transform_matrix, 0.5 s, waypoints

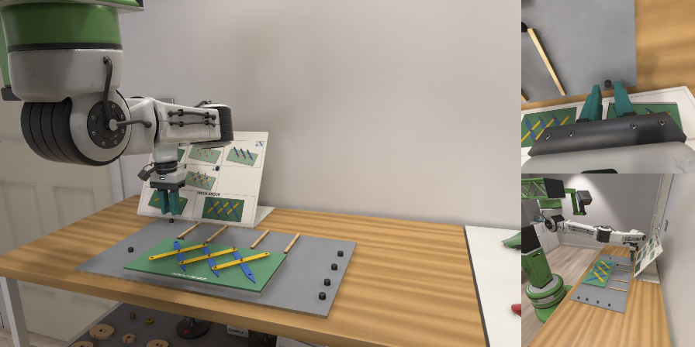R 867 299 49, 0 0 -100, -7 100 0, 25. Base. Camera -76 -484 461, 87 43 -25, 44 -90 -4
matrix: -0.997 -0.075 0.003 0.867 -0.075 0.997 0.002 0.299 -0.003 0.002 -1.000 0.049; gripper: 0.025
base: 0.000 0.000 0.000

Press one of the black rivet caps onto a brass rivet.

matrix: -0.997 -0.075 0.002 0.867 -0.075 0.997 0.002 0.299 -0.002 0.002 -1.000 0.039
